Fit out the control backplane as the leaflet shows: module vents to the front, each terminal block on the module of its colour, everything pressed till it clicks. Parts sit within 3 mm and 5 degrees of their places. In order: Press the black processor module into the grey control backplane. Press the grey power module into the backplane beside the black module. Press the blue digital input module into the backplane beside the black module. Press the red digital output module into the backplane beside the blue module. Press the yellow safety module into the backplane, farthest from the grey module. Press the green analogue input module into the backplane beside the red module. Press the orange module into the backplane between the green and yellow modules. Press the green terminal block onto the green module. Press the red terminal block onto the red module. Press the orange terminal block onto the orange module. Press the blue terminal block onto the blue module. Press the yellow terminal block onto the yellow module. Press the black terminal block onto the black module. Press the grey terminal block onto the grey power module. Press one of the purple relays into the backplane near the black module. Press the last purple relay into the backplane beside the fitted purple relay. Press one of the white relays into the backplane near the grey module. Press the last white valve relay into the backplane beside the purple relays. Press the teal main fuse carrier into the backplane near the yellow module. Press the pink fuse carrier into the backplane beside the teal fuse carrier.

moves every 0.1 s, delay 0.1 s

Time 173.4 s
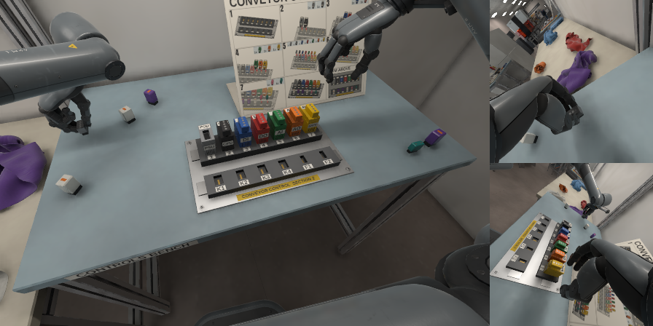C552 R555567365500600500400500499042t517518623i526576624m506576624r487540566e610554296 L398594358500600500593500538011t516468623i525440625m506440624r487458557e394534280

R534510492500527500500 L557486489500503500500e524461507
R534510492500526500500e520488457 L556488489499503500500e530461508
R533510492500525500500e515508464 L553489489499503500500e534463507
R538513491500526500500e511526467 L554489489499503500500e536467506
R545515491500528500500e509530466 L556488489500503500500e539471506
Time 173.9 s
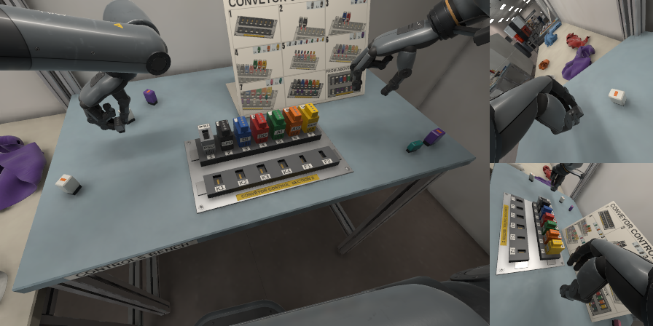C552 R573573361500600500412500547042t517518623i526576624m506576624r487540566e622550274 L427586352499600501595501532011t516468623i525440624m506440624r487458557e407514284

R551516489500528500500 L558487489500503500500e543472505
R554517487500526499500 L558487489500503500500e544477503
R556518487499523499500 L557488489499503500500e546480501
R556518488499520499500 L556488489499503500500e549482499
R553517489499516499500 L554490490500503500500e546486497
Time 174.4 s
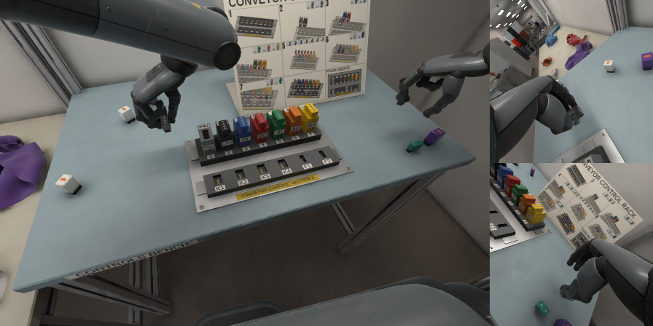C552 R605582355500600501448499585042t517518623i526576624m506576624r487540566e625567253 L462579345498600500596502527011t516468623i525440624m506440624r487458557e436498285

R548516490499512500500 L549494491500502500500e542492496
R536513492499507500500 L535501493500502500500t508460478r500499500e530498499
R523509494500504499500 L519507496e515503502
R511504497 L507507499e506503502
hold
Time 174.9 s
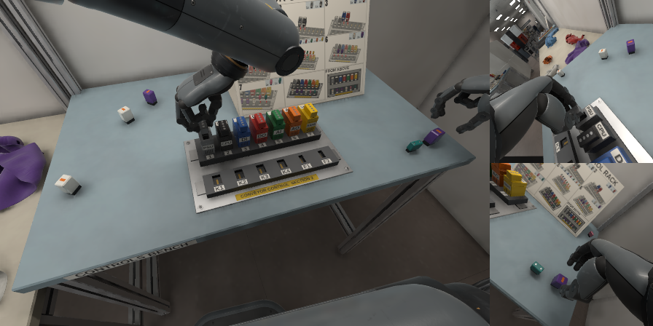C552 R622588351500600501459499591042t517518623i526576624m506576624r487540566e624571247 L478580342497600501597502524011t517468623i525440625m506441624r486457557e450497285

hold
R500500500
Rt500501500i500499500m500499500
R499505501t500505500i500496500m500495500 L500502500
R498511501500499500500 L499505500500501500500
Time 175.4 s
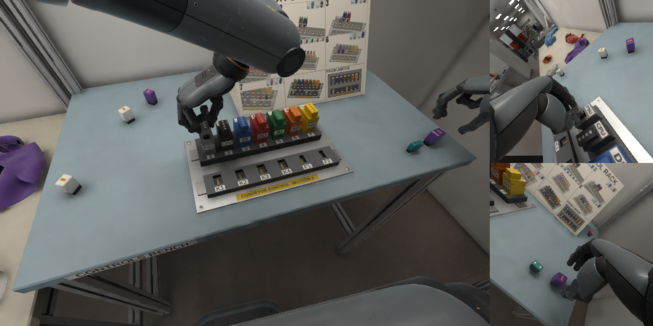C552 R622588351500600500459500591041t517518623i526576624m506575624r487540566e624570247 L478580342498600501597502524011t517468623i525440625m506441624r486457557e450497285

R498517501i500496500m500495500 L499505500
R498521501t500503500i500496500m500495500 L499504500
R499518500i500496500m500495500 L500504500
R500512499t500503500i500496500m500495500 L500504500
R500506499i500496500m500495500 L499503500
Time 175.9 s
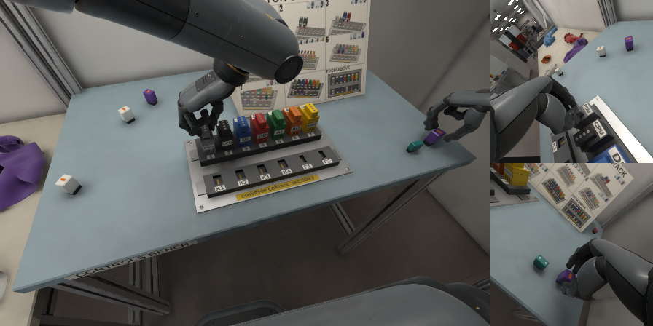C552 R621597351500600500458500591028t517524623i526569624m506567624r487540566e623573246 L478583342498600501597502523011t517468623i525440625m506441624r486457557e450498286

Rt500503500i500496500m500495500
Ri500496500m500495500 L500500499
Rt500503500i500496500m500498500
Rt500498500i500496500m500500499 Lt506460479i498524489
Ri500496500
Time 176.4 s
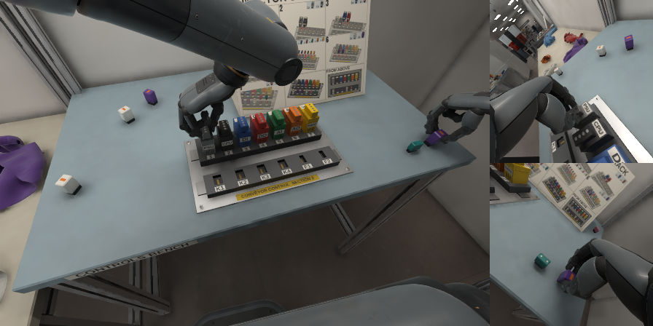C552 R621598351500600500458500591021t517525623i525563625m506562625r487540566e623574245 L478583342498600501597502523011t517468623i525440625m506441624r486457557e450498286

Rt500505499i500499499m500496499
Rt502525493i499492497m500489496r500500498
Rt504539485i499484494m500482492r500500497
Rt505542480i498479492m500479489
Ri498479491r500500497
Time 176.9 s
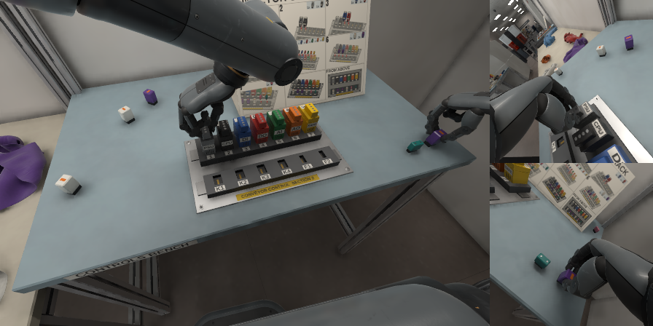C552 R621598351500600500458500591016t517529623i525562624m506561624r487540564e623574245 L478583342498600501597502523011t517468623i525440625m506441624r486457557e450498286

R500497500t506541480i498477490m500477488r500500497 L499502500
R500493500 L499504499
R499489500r500500497 L499506499
R499487500 L499508499
R499488500 L499510499
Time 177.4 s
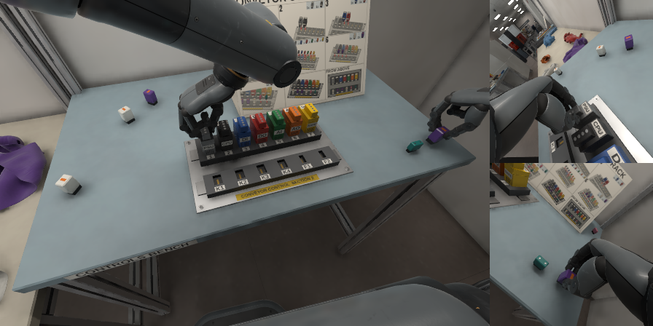C552 R621595351500600501458500591015t517529623i525561624m506561625r487540560e623573246 L478584342498600502597502523011t517468623i525440624m506441624r486457557e450498286

R500492501499500500500t506541479i498478490r500501498 L499513499
R500496502
L499512499t506459478i498522490
Rm500477487r500501499
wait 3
R498500502
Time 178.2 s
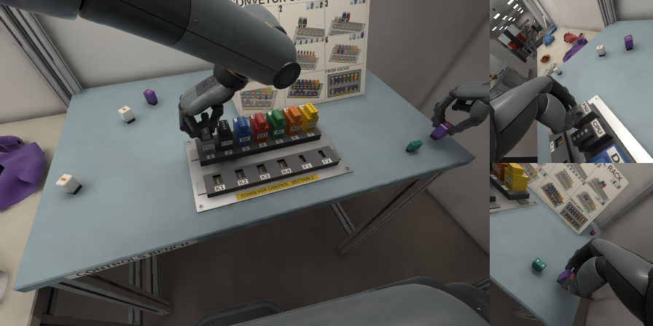C552 R621592352500600500458500591015t517529623i525562624m506561625r487542557e623572248 L478584342498600502597502523011t517468623i525440624m506441624r486457557e450499287

R498500503
hold
hold
R494492500500496500500 L500506499t505462481i498520491m500519490
R486484499500492500500 L500501499t502482494i499509497m500509496
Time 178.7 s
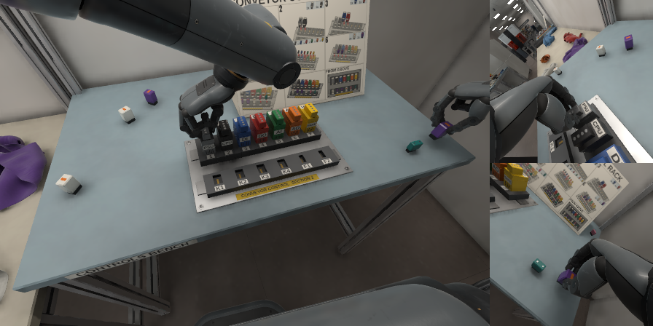C552 R621592352500600500458500591015t517529623i525562624m506561625r487542557e623572248 L478584342498600502597502523011t517468623i525440624m506441624r486457557e450499287

R473484496500485499500 L499499499t500501500i500501500m500501500
R462489491500478499500 L497496499t500501500i500499500m500499500
R455495488499473499500e501495505 L497489501500501500500t500501500i500498500m500499500
R452498487499471499500 L496482506500504500500t500500499m500498499
R451500487500470500500 L490485522500512499500t500502499i500496500m500496500
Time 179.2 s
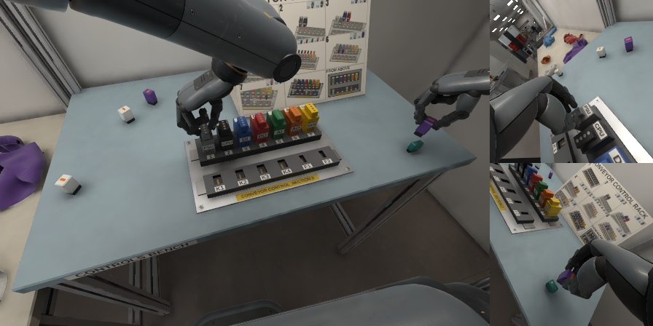C552 R603586347502600500428501569015t517530623i525562624m506561625r487542557e624570250 L477581342498600501598502522016t517471623i525438625m506439625r486457557e449498286

R450501488500470500500 L485493538500521499500t500508500i501491500m500490500r500502504e491504504
R447501489499470500500 L481501547500527500500t500512501i501487500m500486501r500501505e490508506
R444501488499471500500 L480504551500529500500t500509501i501490500m500489500r500501505e487511508
R442501486500472500500 L479505551500529499500r500501505e485512509
R440500485500474500500 L479505549501530499500r500501504
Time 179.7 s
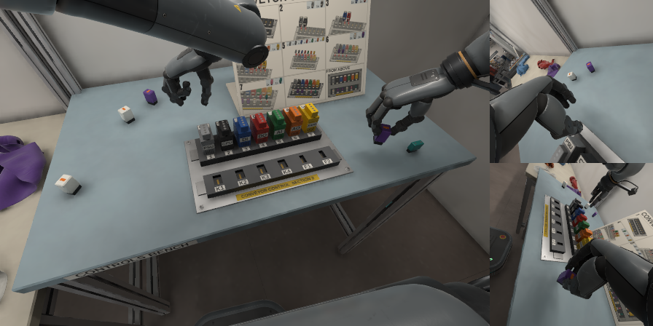C552 R575586340502600502402502520015t517530623i525562624m506561625r487542557e623567258 L468579364499600500598501479041t517482624i526424625m506425625r487458562e444501288

R439500484500477500500 L478506543501530500500r500501504
R439501485500480501500 L478506538501530500500
R439501485500484501500 L478505532501530499500
R439500485500488501500t507540480m500476486r500501500 L478505526501530499500e473506497
R439500485500491501500 L478505521501530499500e473505495
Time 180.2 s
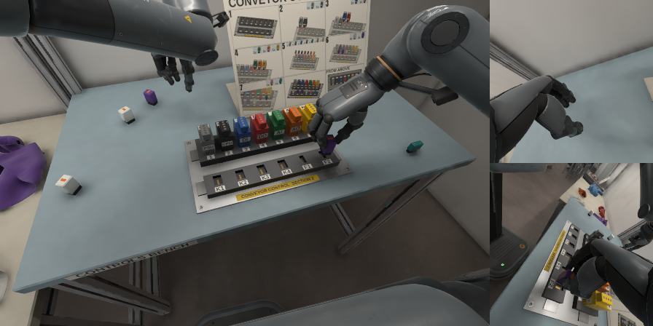C552 R542586332503600503402503482015t517529623i525562624m506561625r487542557e621561273 L457581386499600500571501430043t517483624i526424625m506424624r487460567e432507291

R439500486501494501500 L478505518500529499500e471508495
R438500486501495501500 L477505514500529499500e470509495
R438501486500496501500 L477505512501530499500e471510493
R442503487500497501500 L477505509501530499500
R449505488500497501500 L477504507500530499500
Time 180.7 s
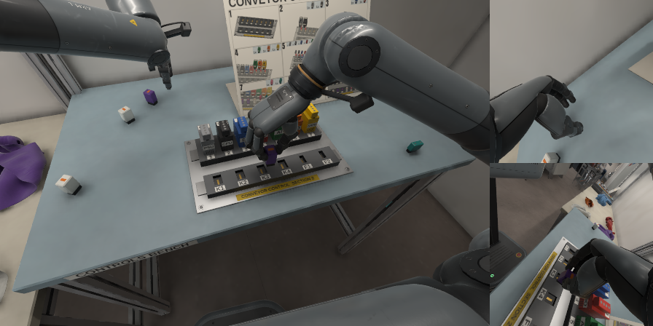C552 R509586324503600503404504471015t518529623i525562624m506560624r486543557e609563295 L445584394500600500524500403043t517483624i526424625m506424624r487460567e418511288

R465509491 L476504504500529500500
R481511495 L477504503500528500500
R492507497 L479503501500527500500
R498503499501500501500 L481503500500524500500
R500501500 L485503499500518500500
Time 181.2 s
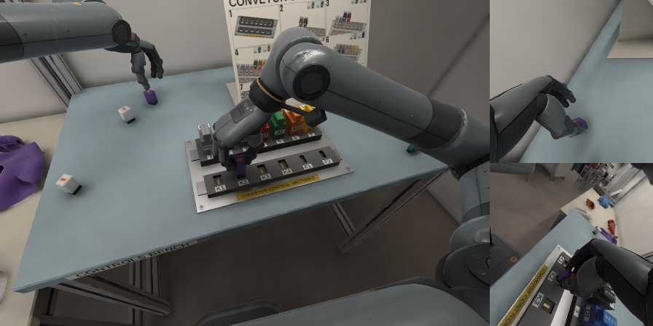C552 R496590321502600504405503469015t518529623i525562624m506560624r486543557e598568304 L432586396500600500471500404043t517483624i526424625m506424624r487460567e405523286

L490502499500512500500
L496500499500506500500
L500500500500502500500
L500500500
hold
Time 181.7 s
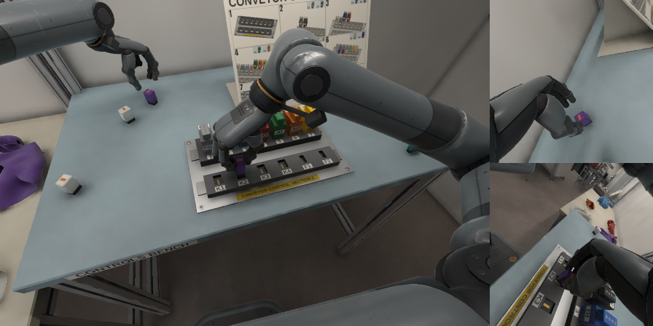C552 R496590321502600504405503469015t518529623i525562624m506560624r486543557e598568304 L429587396500600500457500410043t517483624i526424625m506424624r487460567e403529287

hold
hold
R500500499
R501500498
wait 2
R500499500
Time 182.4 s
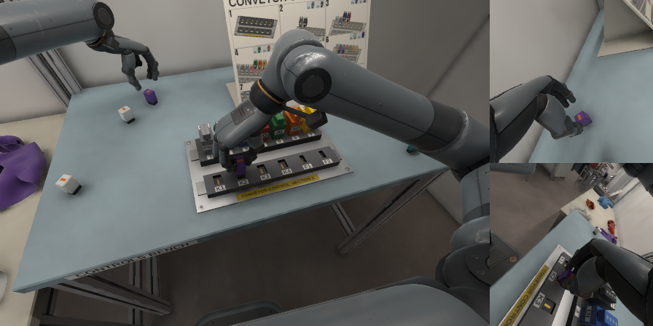C552 R496590321502600504405503469015t518529623i525562624m506560624r486543557e599568304 L429586396500600500457500410043t517483624i526424625m506424624r487460567e403529287

hold
R500500500500499500500 L500503500t500494500i500505500m500505500
R500502500500497500500 L500509500
R500503500500496499500 L500515500t500495500i500505500m500505500
R500504500 L500519500501500500500t500495500i500505500m500505500e500504502
R500505500 L499518500t500496500i500505500m500505500
R501505500 L500512499t500495500i500505500m500505500
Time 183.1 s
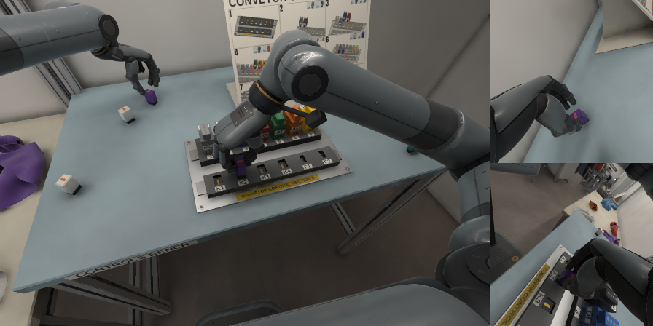C552 R497592321503600504406504465015t518529623i525562624m506560624r486543557e598569304 L429594396500600501457500410028t517476624i526431625m506431625r487460567e403531287

R501503500 L500507499t500495500i499505500m500505500
Lt500495500i499505500m500505500
R500502500t505540480 Lt500498500i499506500m500505500
Lt501491497i500504498m500503498r500500499
Lt503473490i499512496m500510495r500500497
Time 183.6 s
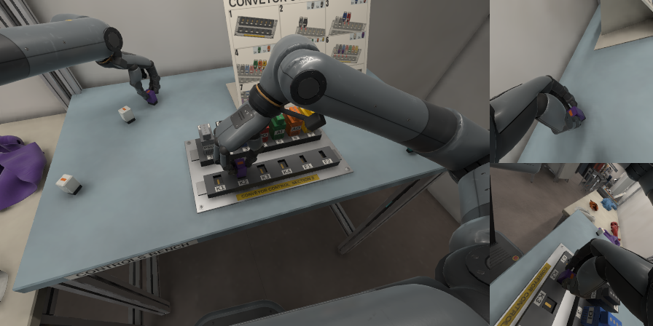C552 R496593321502600504406504465015t518529623i525561624m506560624r486543557e598569304 L429596396500600501457501410019t517472624i525437625m506437625r487460567e403532288

Lt505459480i499519492m500517491
Lt506458478i498522491m500520490r500500497
Li498523490m500521489r500500497
Lr500500497
Li498524490r500500497
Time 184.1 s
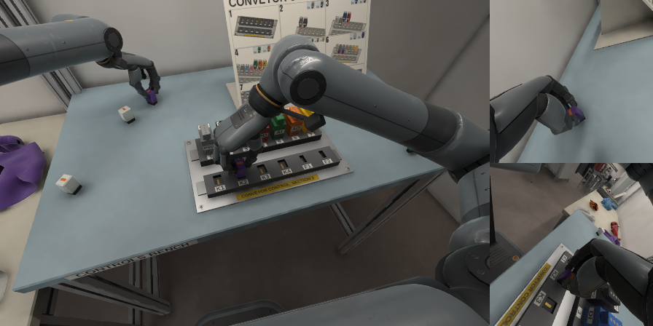C552 R496593321503600504406504465015t518529623i525561624m506560624r486543557e598569304 L429596396500600501457501410015t516468623i525436625m506437624r487460563e403532288

Lr500500497
R501503500 L500498500
R501506500499500500500 L500495500r500499498
R501508500 L500491500
R501510500 L500488501
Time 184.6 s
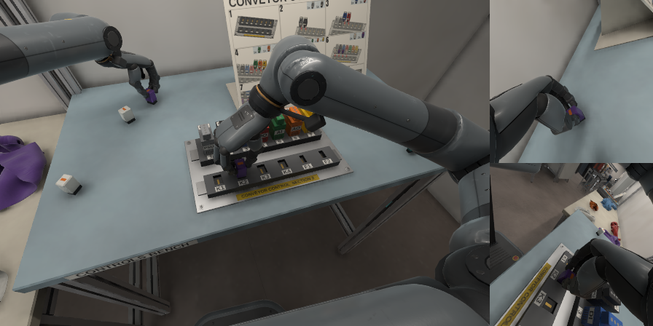C552 R497593321502600504406504465015t518529623i525561624m506560624r486543557e598570304 L429595396500600501457501410015t516468623i525437625m506437624r487459559e403531288

R501512500499500499500 L500489501r500499499
R501514501 L500492501
R501512500 L500495501
Rt505542479i498479491m500479489
hold
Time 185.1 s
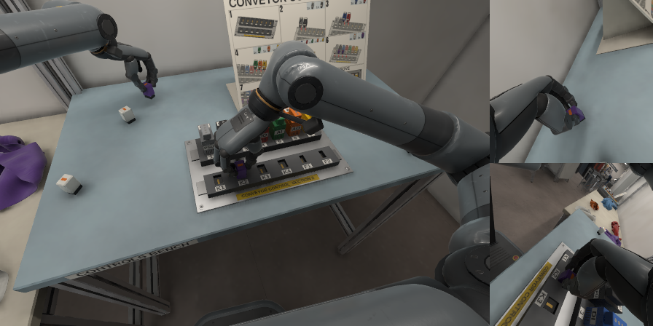C552 R496595321502600504406504465015t517529623i525561624m506560624r486543557e598570304 L429590396500600501457501410015t516468623i525437625m506437624r487458557e403530288

hold
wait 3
L500501503
hold
hold
L500501501
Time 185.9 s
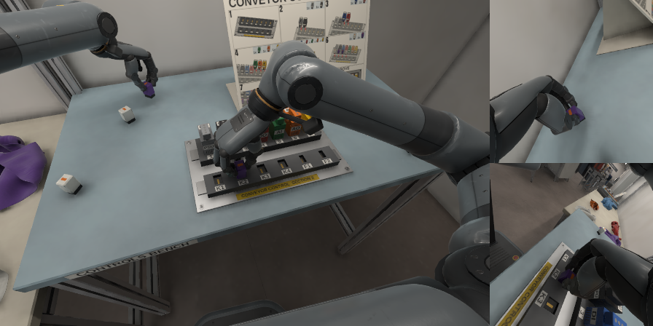C552 R496595321503600504406504465015t517529623i525561624m506560624r486543557e598570304 L429590397500600501457501410015t516468623i525437625m506437624r487458557e403530288

hold
R501510500t504533487i499484494m500484493 L500499501
R501506500t501512497i500494498m500494498 L501491501
R501501499t500499500i500501500m500501500 L502480498
R500499499t500499500i500501500 L506469488500502500500e494480489
R500497499t500499500i500501500m500501500 L512464476500505500500
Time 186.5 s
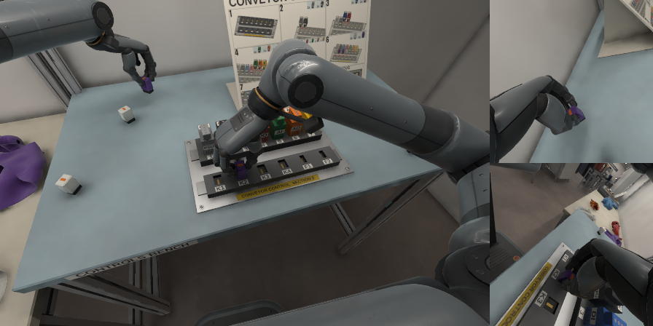C552 R496594320503600503407504465020t517526623i525563624m506562624r486543557e598570304 L430582394500600501456501410015t516468623i525437625m506437624r487458557e402525284

R501489499t500499500i500502500m500502500 L520471461500507500500
R503481500500501501500t500496500i501505500m500507500r500499501 L525484450500509500500
R516478502500506501500t500490500i501513500m500514500r500499505 L527494446499510500500e479483466
R532479503499511501500t500492500i501511500m500512500r500497506 L527498446499510500500e483485468
R544481508499516500500m500507500r500498507 L529500445499510500500e484491470
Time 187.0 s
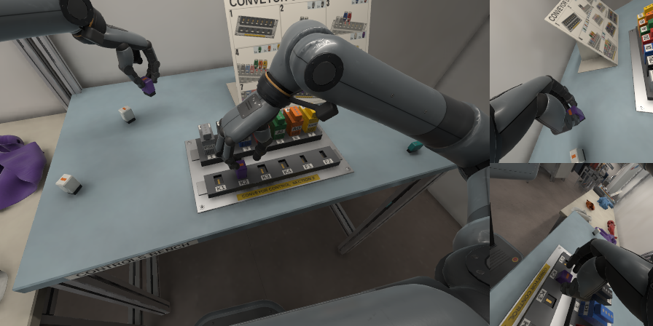C552 R504585321502600502404502473039t517519623i526574625m506574625r487541561e605565299 L443574368500600502442501418015t516468623i525437625m506437624r487458557e391515267

R548484515499518500500r500499505 L530500445499510499500e486495472
R543487528499519501500 L532500447499511499500e489496476
R535488539499518500500 L534501449499511499500e492496480
R529489546499517500500r500500501 L537501454499512500500e497496488
R525490549500516500500 L542502458498513500500e501494496
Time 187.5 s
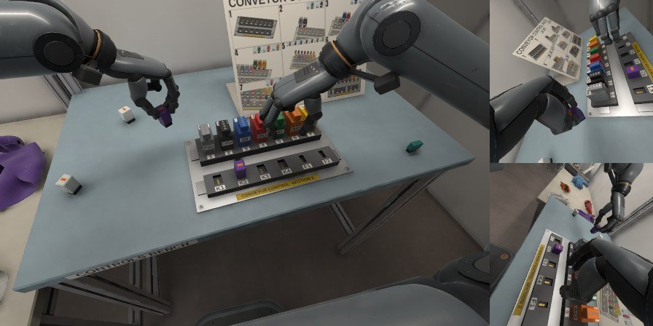C552 R523578336501600500400501504043t517517623i526576624m506576625r487540566e615558287 L458574343500600502429501430015t516468623i525437625m506437624r487458557e386513257

R521491545500514500500 L548501464499515500500
R517492540500511501500 L553500470499516499500
R511495529501508501500 L556500481499516499500
R506497520501505500500 L559501491499516499500e528493538
R503499510 L560506496499515499500e535496542
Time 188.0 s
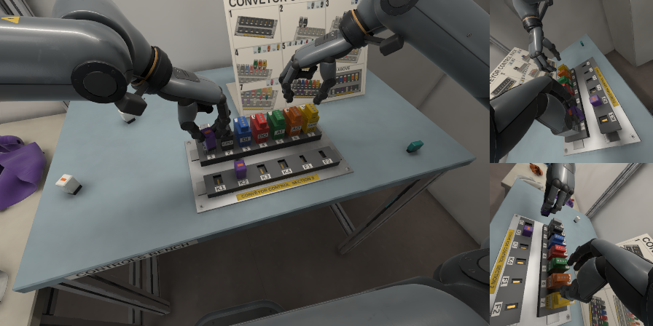C552 R532574356500600499403500525043t517517623i526576624m506576625r487540567e613557291 L486574327500600500412500453015t516468623i525437625m506437624r487458557e391510263

L557512499500514499500e536502541
L545523499500512499500e531509535
L530533499500508499500e524512527
R499500499500501500500 L515531500500504499500e514510517
L504523501
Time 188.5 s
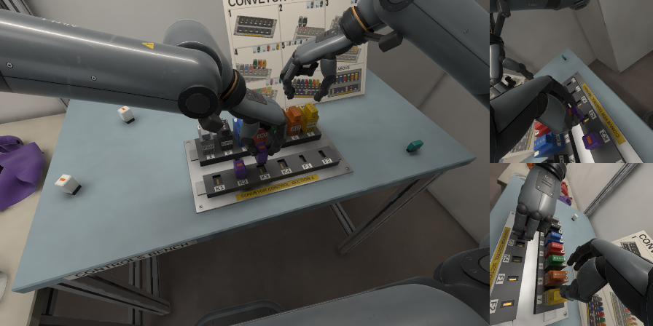C552 R533574358500600500403500526043t517517623i526576624m506576625r487540567e612556291 L510587326500600499404500473015t516468623i525437625m506437624r487458557e409512284

L500512500
hold
hold
R500500500
Lt508460479r500499499
hold
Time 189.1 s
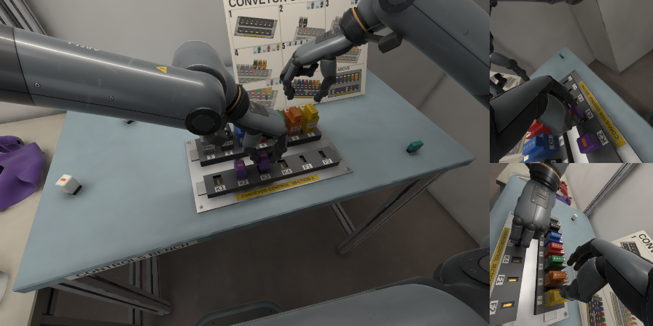C552 R533574358500600500404500526043t517517623i526576624m506576625r487540567e612556291 L511590326501600499404500473015t516468623i525437625m506437624r487458557e410513285

hold
L499499499
hold
hold
L500500500
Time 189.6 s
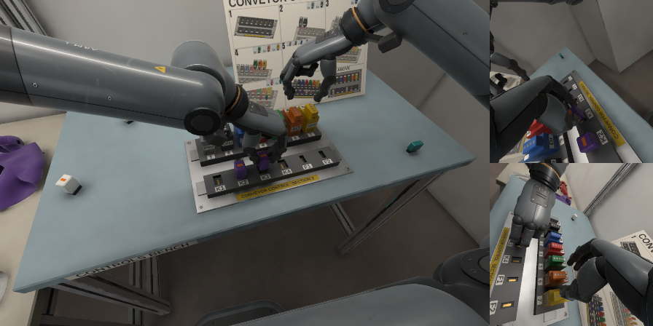C552 R533574358500600500404500526043t517517623i526576624m506576625r487540567e612556291 L510590326501600499404501473015t518468623i525436625m506437624r486457556e409513285

hold
L500501500500501500500
L500501501500502500500
L500502502
L500502501
L500503499
L500504499
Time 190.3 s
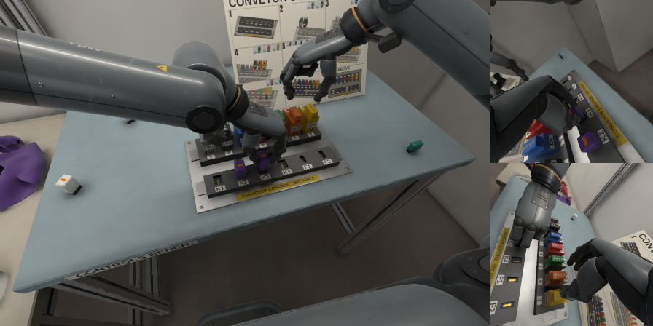C552 R533574358500600500404500526043t517517623i526576624m506576625r487540567e612556291 L510591327501600499403501475015t518468623i525436625m506437624r486457556e409514285

L500504499
L500504500
L500504500
hold
L500503500
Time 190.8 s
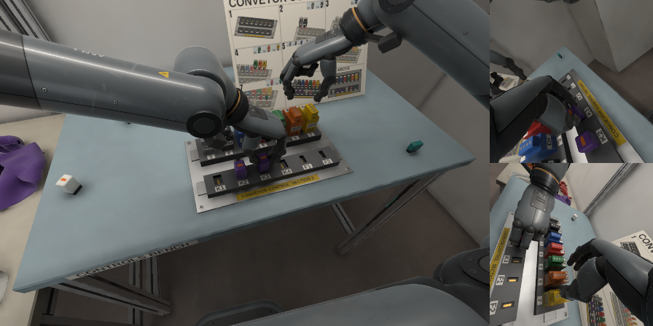C552 R533574358500600500404500526043t517517623i526576624m506576625r487540567e612557292 L510592327501600500403501475015t518469623i525436625m506437624r486457556e410515286

hold
Lt505460479i498524489
L500504500500501500500
L500507500
L499509500499501499500
L499511500
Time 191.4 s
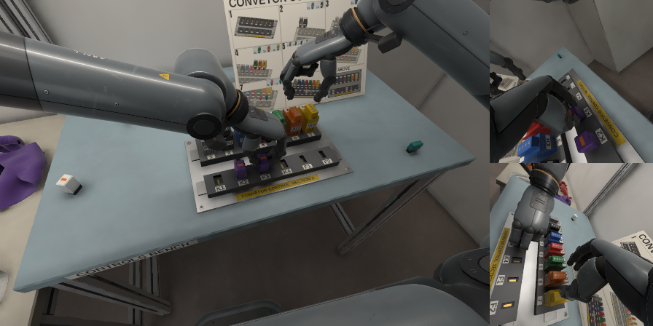C552 R533574358500600500404500526043t517517623i526576624m506576625r487540567e612557292 L510593327502600500403502476015t517469623i525437624m506437624r486457556e409516286

L500513500
L500514500
L499513500t506458478i498522491m500520490
hold
hold
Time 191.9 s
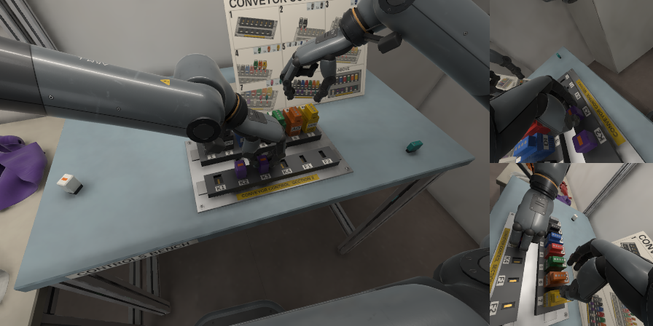C552 R533574358500600500404500526043t517517623i526576624m506576625r487540567e613557292 L511594327502600500403502476015t517469623i525437624m506438623r486457556e409517287

hold
L500506500t503477492i499512496m500511496
L500501500t499500500i500501500m500501500
L500499500t500501500i500499500m500499500
L499497500t500501500i500498500m500499500e501496499
L499488499t500501500i500498500m500498500
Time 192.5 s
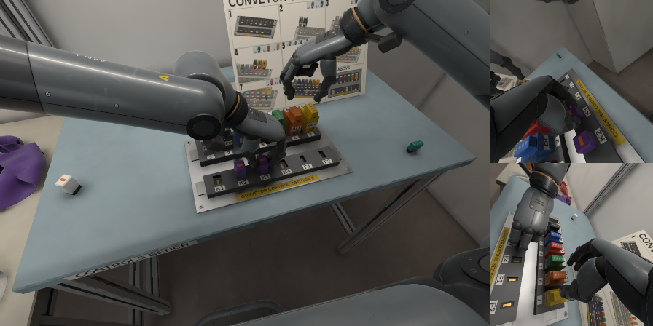C552 R532574357500600500404500526043t517517623i526576624m506576625r487540567e612556291 L510594326502600499403501476020t516472623i525435625m506436624r486457556e409516286

L499478500t500502499i500498499m500498499
L496465501500498500500t500509500i501492500m500491500r500502504
L489456502500493501500t500511500i501490500m500489500r500503506
L477460503500485501500m500492501r500502507e485477472
L465470505500478500500t500504500r500501506e481476464
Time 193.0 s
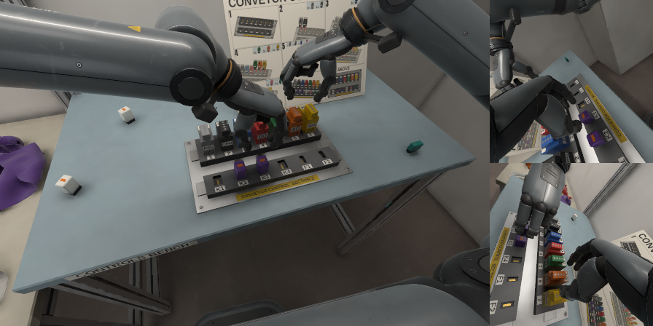C552 R533574358500600500404500526043t517517623i526576624m506576625r487540567e612556291 L507577327501600499405501469038t516481623i526426624m506426624r487459561e406512281

L459483505500474500500r500500504
L457494506500472501500
L457500507500472501500r500500501
L457501508500472501500r500500501
L457501510500472501500e486500476
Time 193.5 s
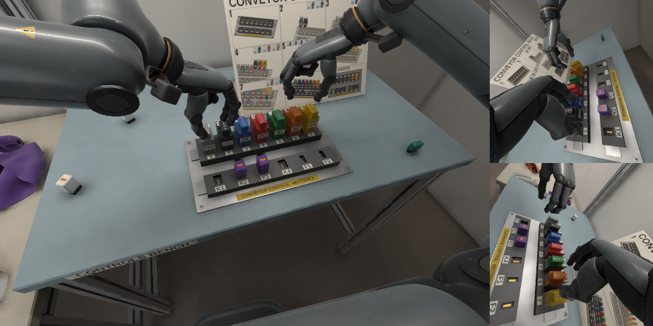C552 R533574358500600500404500526043t517517623i526576624m506576625r487540567e612556291 L484571330502600500432501426043t516483623i526424624m506424625r487460566e395503262

L457500512500471501500e489501481
L458500515500471501500e492503487
L458501519500472501500e494503492
L459501523500472501500e498502498
L459501525500472501500e501501503
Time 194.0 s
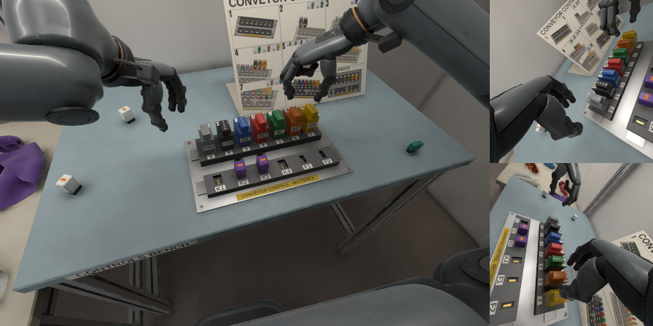C552 R533574358500600500404500526043t517517623i526576624m506576625r487540567e612557292 L461571339501600501480501402043t516483623i526424624m506424625r487460567e389505253

L459500528500471501500e504500508
L460500531499471501500e507499513
L460501534499472501500e510498518
L460501537500472501500e513498522
L461501538500472501500e516499526
